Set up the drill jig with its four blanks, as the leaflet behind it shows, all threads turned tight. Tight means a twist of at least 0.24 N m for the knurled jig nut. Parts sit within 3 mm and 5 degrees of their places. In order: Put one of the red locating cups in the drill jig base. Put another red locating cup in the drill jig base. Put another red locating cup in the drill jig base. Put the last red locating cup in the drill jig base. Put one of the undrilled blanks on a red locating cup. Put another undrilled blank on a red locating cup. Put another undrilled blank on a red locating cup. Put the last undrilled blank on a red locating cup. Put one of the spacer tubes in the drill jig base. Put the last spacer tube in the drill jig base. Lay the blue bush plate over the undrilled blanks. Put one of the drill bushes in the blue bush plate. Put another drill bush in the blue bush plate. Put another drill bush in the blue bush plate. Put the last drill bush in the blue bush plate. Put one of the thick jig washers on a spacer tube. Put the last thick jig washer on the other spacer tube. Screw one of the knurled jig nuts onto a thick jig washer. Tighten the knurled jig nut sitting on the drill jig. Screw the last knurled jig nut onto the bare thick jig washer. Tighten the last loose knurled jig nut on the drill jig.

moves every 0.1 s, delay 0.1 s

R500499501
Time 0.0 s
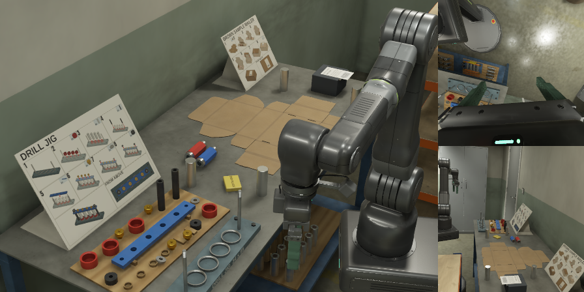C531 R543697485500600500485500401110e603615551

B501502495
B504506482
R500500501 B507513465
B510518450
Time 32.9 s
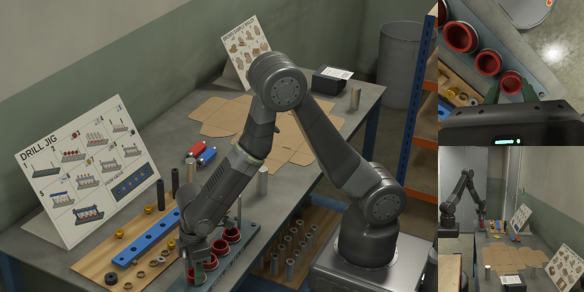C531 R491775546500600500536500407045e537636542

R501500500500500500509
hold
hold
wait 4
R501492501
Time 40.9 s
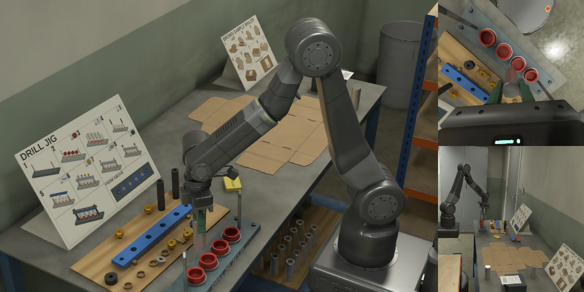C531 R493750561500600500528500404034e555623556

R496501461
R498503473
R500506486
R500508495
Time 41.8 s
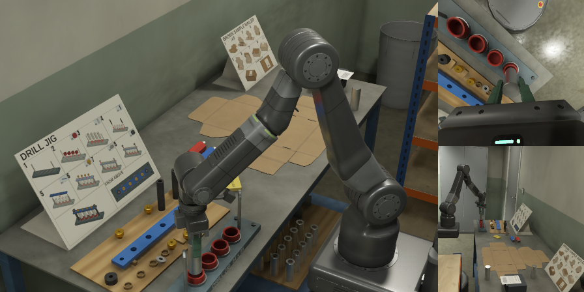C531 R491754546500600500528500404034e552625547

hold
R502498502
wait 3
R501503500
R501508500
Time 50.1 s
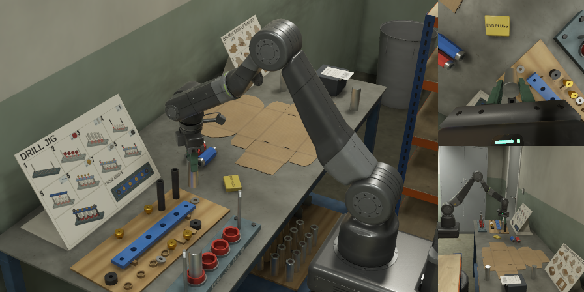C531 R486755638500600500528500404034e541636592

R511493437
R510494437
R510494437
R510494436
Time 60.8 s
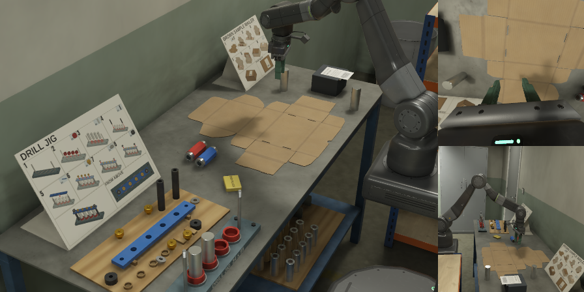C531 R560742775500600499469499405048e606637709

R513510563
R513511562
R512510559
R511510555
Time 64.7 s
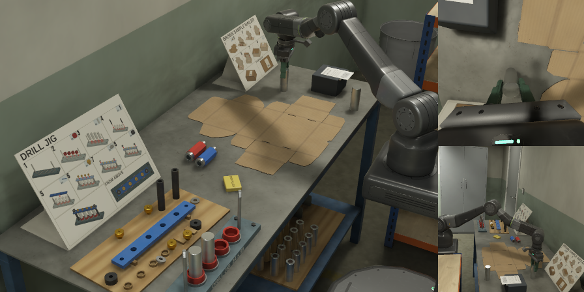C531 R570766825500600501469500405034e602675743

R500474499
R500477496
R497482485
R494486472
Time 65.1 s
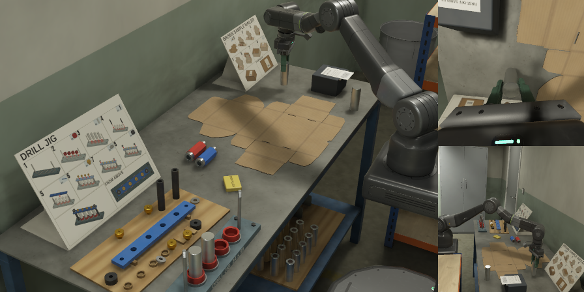C531 R570758824500600500469500405034e603672742

R490488455500499500500
R487488444500498500500
R485487437500497500500
R485488435499497500500
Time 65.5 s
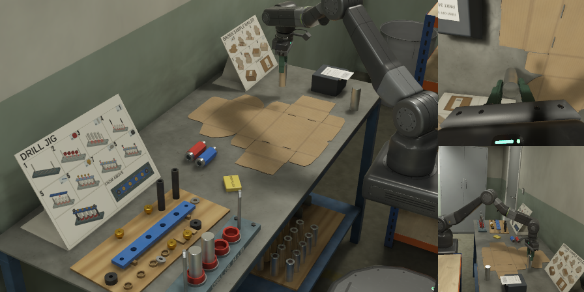C531 R566753808500600501471501404034e603657731

R485488434499497500500
R485488434499497500500
R485488434500496500500
R484489435500496500500
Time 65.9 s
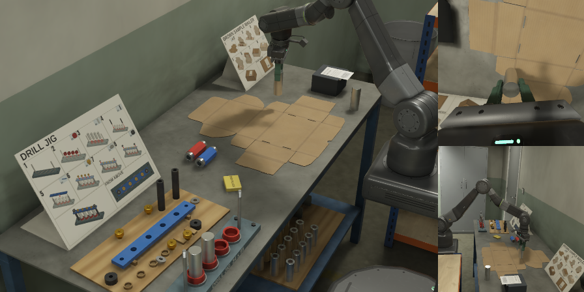C531 R559749780500600500475500403034e603642713

R484489435500496500500
R485488435499496500500
R485488435499496500500
R485488435500496500500
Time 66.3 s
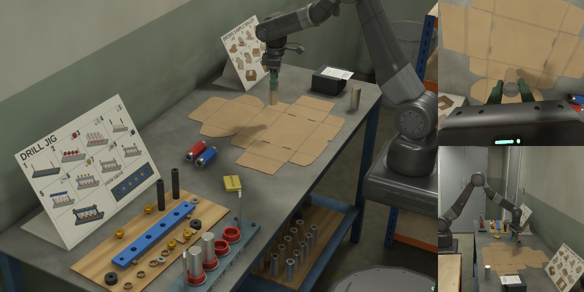C531 R553745752500600501481500402034e604632696

R485489435500496500500
R485488435499495500500
R484488435499495500500
R484488435500495500500
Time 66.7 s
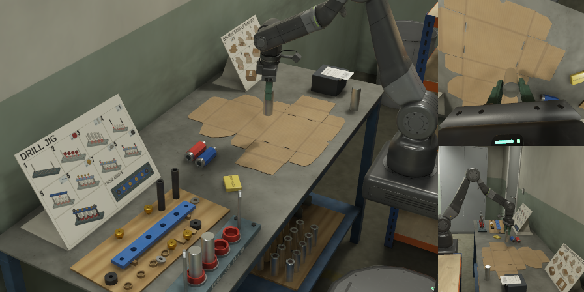C531 R547740725500600500487500401034e607626681

R484489435500495500500
R484489435499496500500
R485489436499496500500
R485488436499495501500
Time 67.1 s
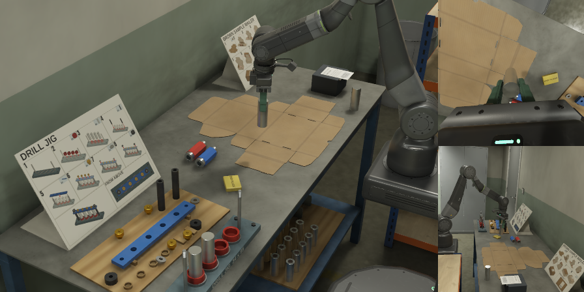C531 R540736697500600501494501400034e609623668

R484488435499495501500
R484488435500495500500
R484489435500495500500
R484489436499496500500
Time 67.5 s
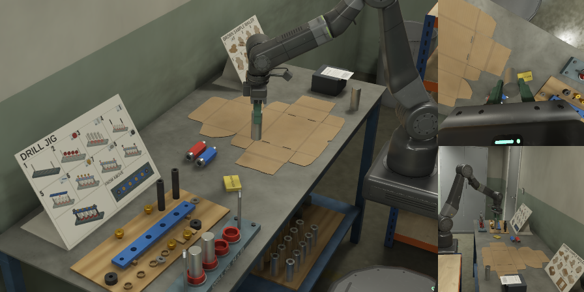C531 R534732669500600501501501400034e610622658

R484488436499496500500
R484488436499496500500
R484489435500496501500
R484489436500496501500
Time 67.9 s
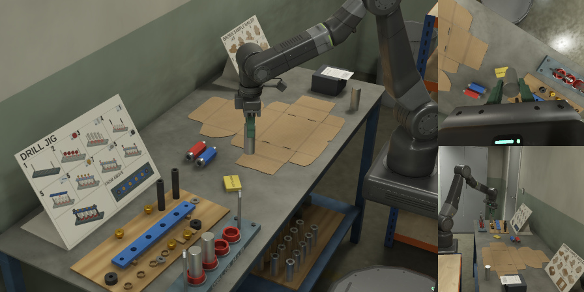C531 R527727642500600500507500400034e608624647

R485488436499496500500
R485488436499496500500
R485489438499496500500
R486493440499496500500
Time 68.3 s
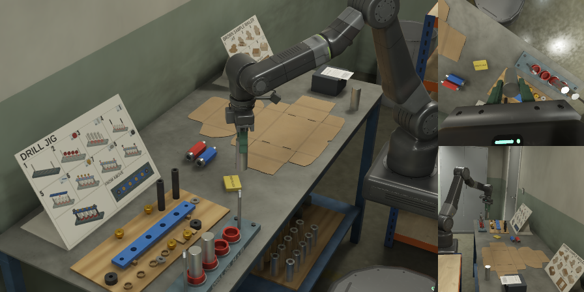C531 R521723614500600500513500401034e603629636

R488507448
R490524458500498501500
R493542472500497501500
R496553483
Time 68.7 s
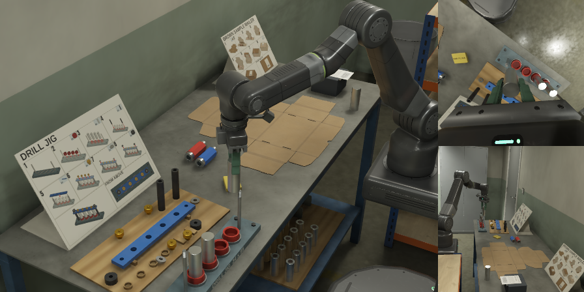C531 R515726591500600500517500401034e597637623

R499552492499498500500
R500543497
R501530501
R501519501
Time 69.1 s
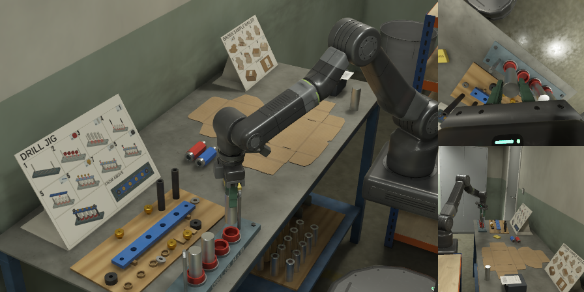C531 R514748586500600500520500402034e590646617

R502508501
R501501501
R501498501
hold
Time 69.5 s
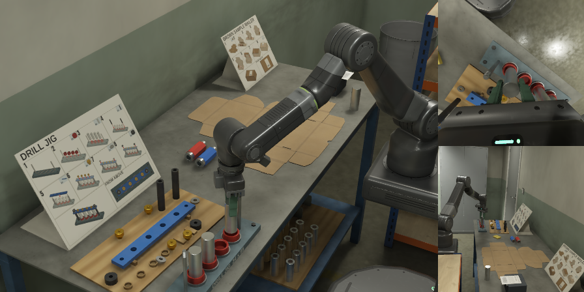C531 R514753586500600500520500402034e588648616

hold
hold
R502498501
R502498502
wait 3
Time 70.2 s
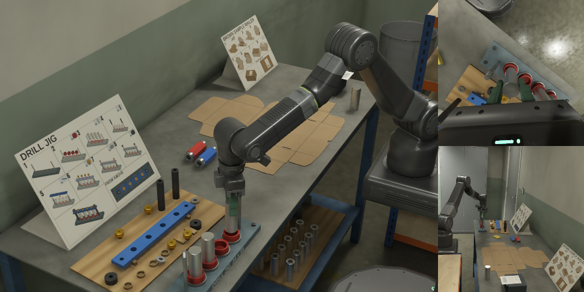C531 R514753586500600500520500402034e589647616

R502503502
R502508502
R502511502
R501511501
R501511501
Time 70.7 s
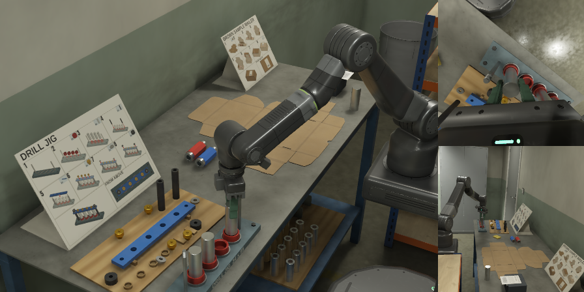C531 R514756587500600500520500402034e588648616

R501509501
R501505500
hold
hold
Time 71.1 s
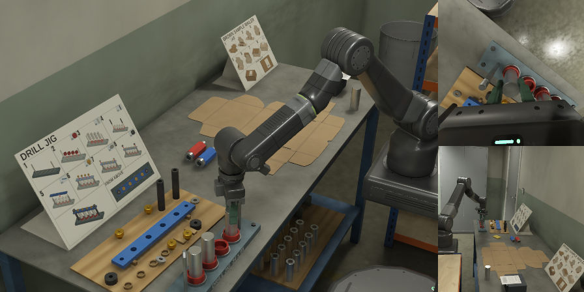C531 R514761587500600500520500402034e586650615

R501500500500500500510
R501500500500500500509
hold
hold
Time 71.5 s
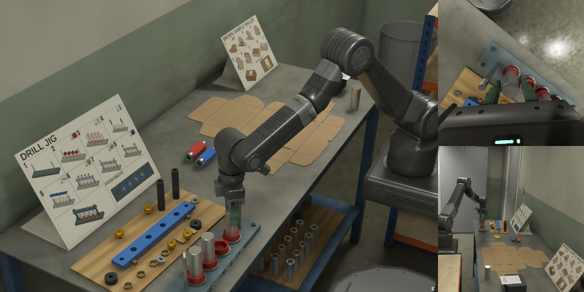C531 R514761586500600500520500402044e586650615

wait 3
R501499501
hold
hold
R501489501
R502476501
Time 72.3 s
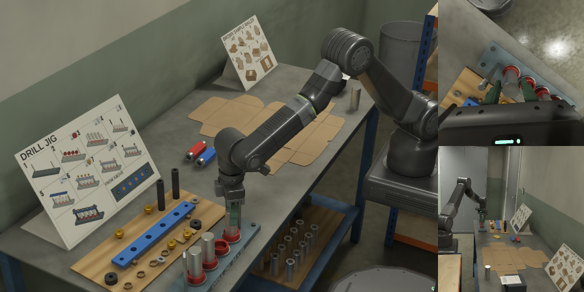C531 R514761587500600500520500402043e586650615

R503461503
R506453508
R514456521
R523468535500500500505
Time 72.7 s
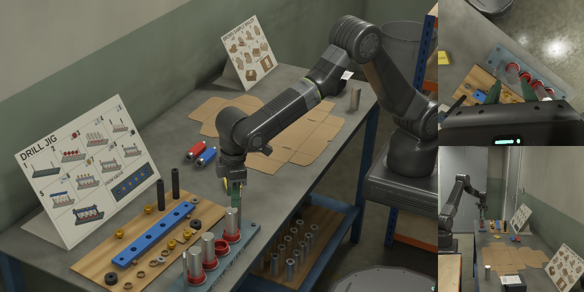C531 R516744589500600500520500402043e591644619

R529484546
R533496553
R536502556
R536502557
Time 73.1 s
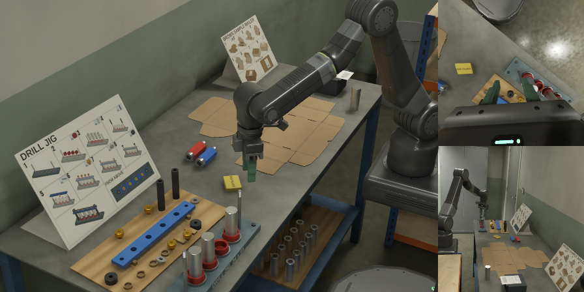C531 R528739609500600499520499402048e602631631

R536503556
R536503556
R536503556
R535502557
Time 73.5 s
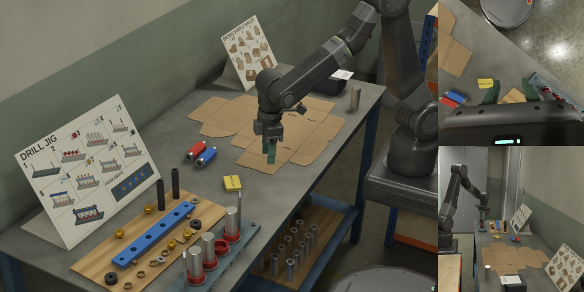C531 R543740633500600499520499402048e612623643

R535503557
R536503556
R536503556
R535502557
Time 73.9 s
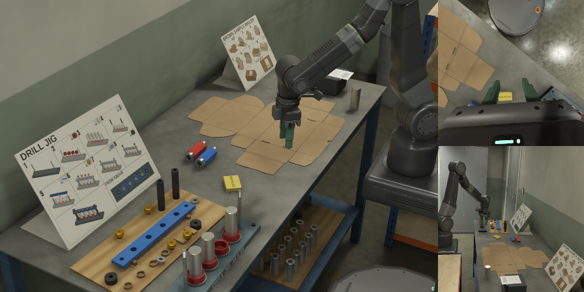C531 R558742657500600499520499402048e622618653

R535503557
R535503557
R535503556
R535503556
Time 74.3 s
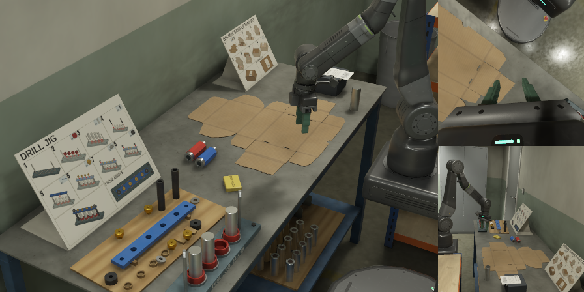C531 R572743682499600499520499402048e630615661

R535503557
R534503557
R534503557
R535503557
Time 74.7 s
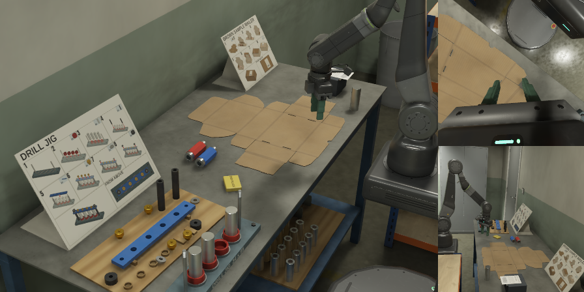C531 R587744705499600499520499402048e634615668

R535503558
R535503558
R534503558
R534503557
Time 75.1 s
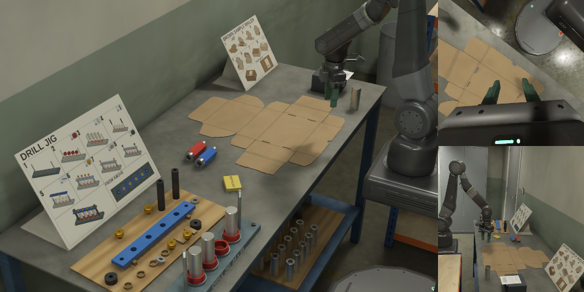C531 R602746729499600499520499402048e634616678

R535503557
R535503558
R535503558
R534503558
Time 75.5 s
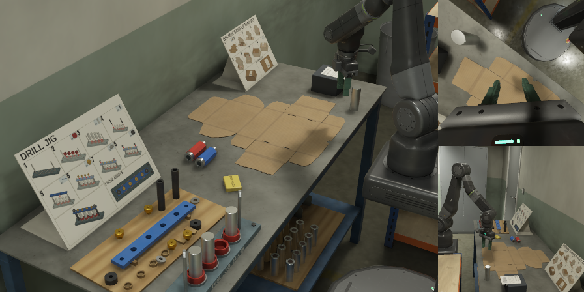C531 R617747753499600499520499402048e634619693

R533503556
R532504553
R528506545
R521508535
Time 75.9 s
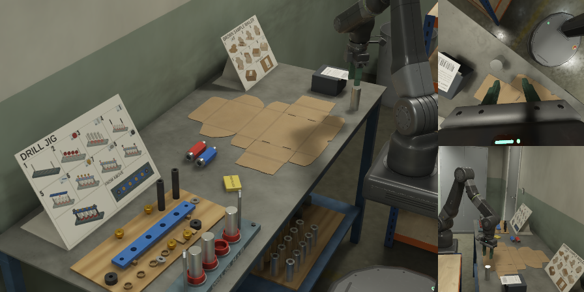C531 R630749776499600499520499402048e637625709

R512509521
R506510509
R502507502
hold
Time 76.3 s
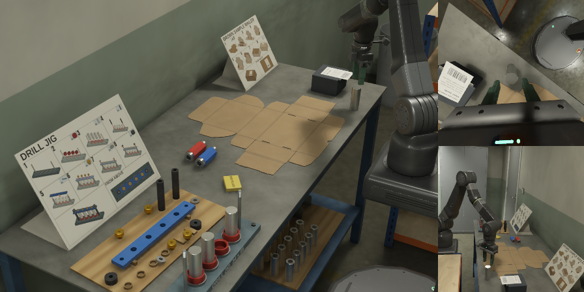C531 R635753784500600499520499402048e638630718

R500499499501500500500
R500499499
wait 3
R499499498
hold
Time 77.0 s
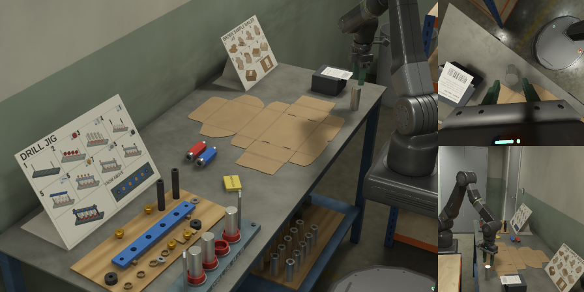C531 R635754785500600500520500402048e638630718

R499500498
hold
hold
R500499499
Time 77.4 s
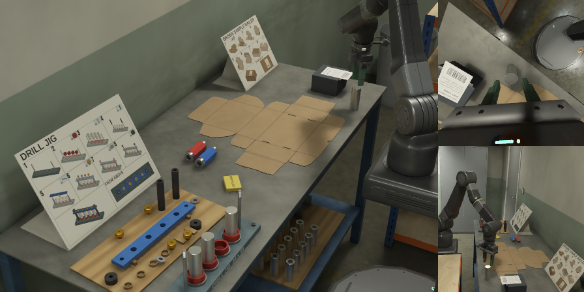C531 R635754784500600500520500402048e638630718

R500503499
R500511499
R500519498
R500525498
R500524499
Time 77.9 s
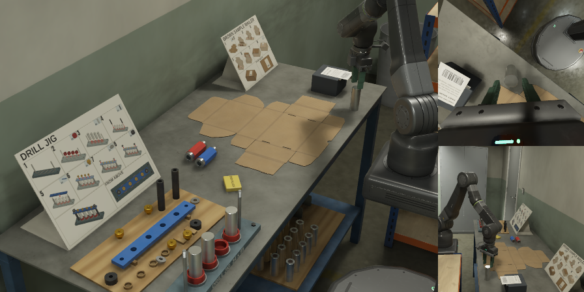C531 R635758784500600500520500402048e637632721

R500518499
R500510499
hold
hold
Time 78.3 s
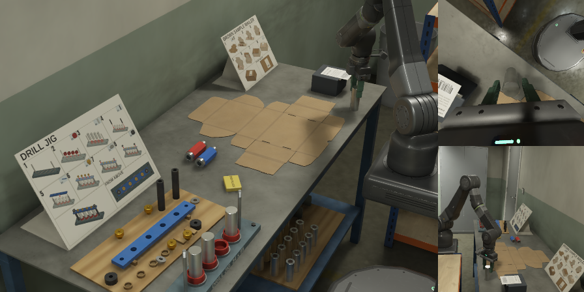C531 R635767784500600500520500402048e635636725

R500499499500500500473
hold
hold
hold
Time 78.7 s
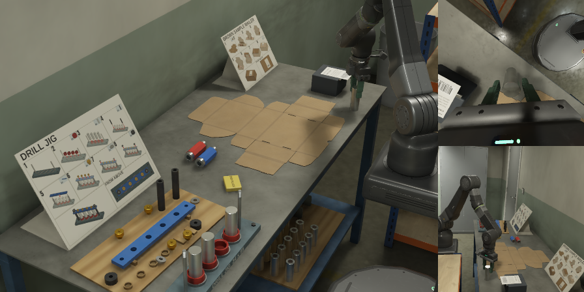C531 R634767784500600500520500402042e635636726

hold
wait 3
R501491498
R500484498
R498482496
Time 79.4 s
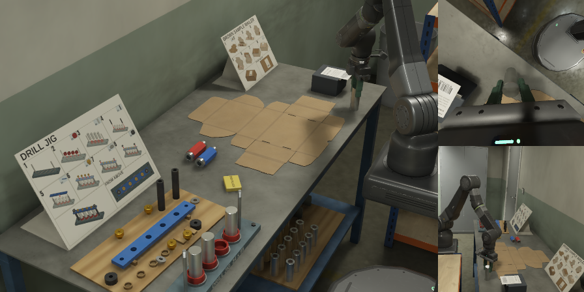C531 R635766784500600500520500402034e636636725

R493485492
R484484482
R475480472500501500500
R467477462500502500500
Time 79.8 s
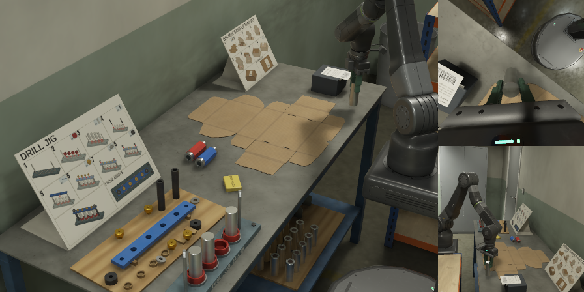C531 R631759781500600500520500402034e635631719

R462475456500502500500
R459475454500503500500
R458475454500503500500
R458476453500503500500
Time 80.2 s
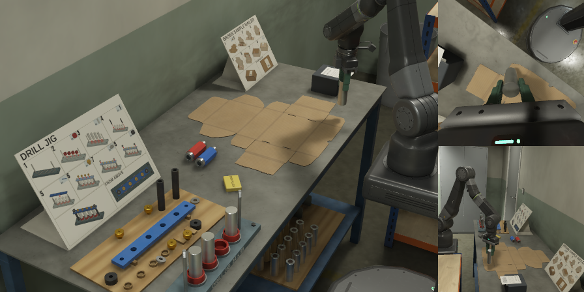C531 R616749763500600500517500401034e632623702

R459475453500503501500
R459475454499504501500
R459475454499504500500
R458476454500503500500
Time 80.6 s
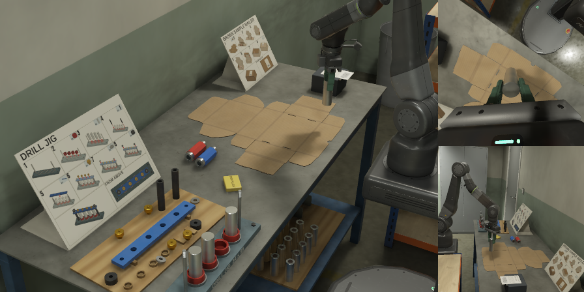C531 R598739744500600501512500401034e632617685

R457476453500503501500
R457476454499503501500
R458476454499503501500
R459477455500503500500
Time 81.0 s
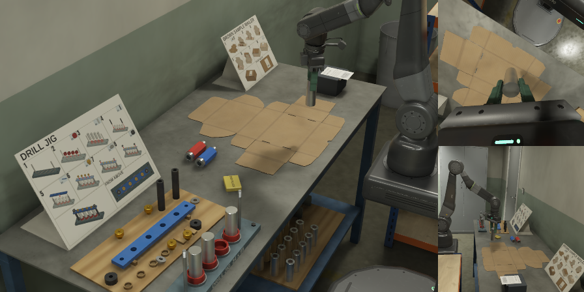C531 R581730724500600501507500400034e634615673

R461479457500502500500
R465483463499502501500
R472488470
R481494479
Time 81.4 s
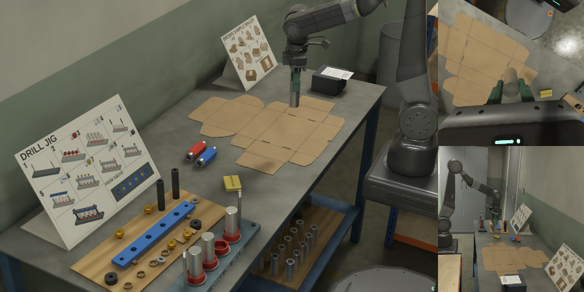C531 R565721706500600501504501400034e634615667

R488499487500500500500
R494501494
hold
hold
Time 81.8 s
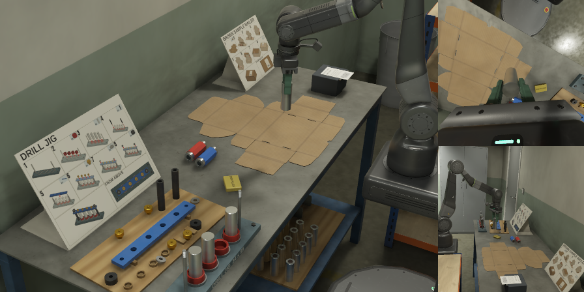C531 R559720699500600500503500400034e631615666

hold
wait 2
R502499501
hold
hold
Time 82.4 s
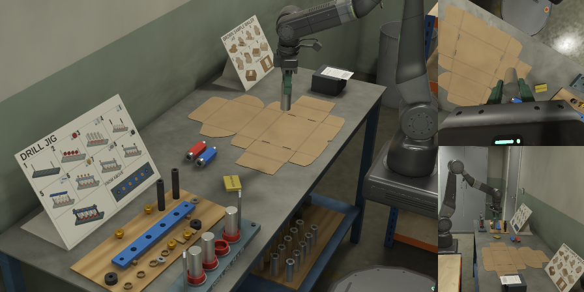C531 R559721700500600500503500400034e631615666

hold
B500502500
B500508500
B500516500
B500525500
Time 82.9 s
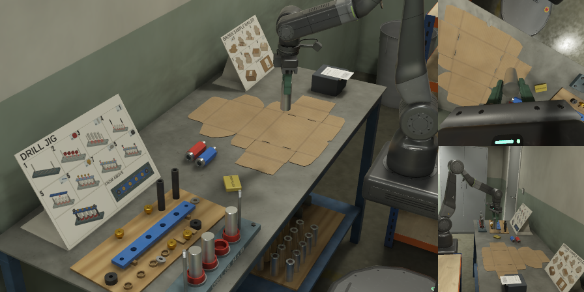C531 R558720699500600500503500400034e631615665

B500533500
B499541500
B499547500
B499553500
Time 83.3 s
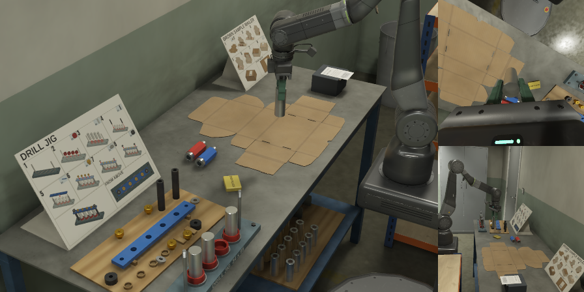C531 R552721687500600500503500400034e625615653

B500559500
B500563501
B499567501
B499570500
